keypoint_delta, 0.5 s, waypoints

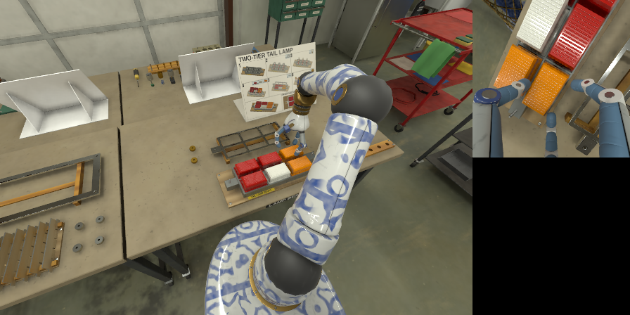R 219 616 532, -8 96 -26, -37 22 91, 73, tips 0 -45 146, 37 22 146, -38 22 146. Base. Camera 1548, 0 79 61, 100 0 0

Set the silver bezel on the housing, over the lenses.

R500477500501499496498501504i501500500m499500500
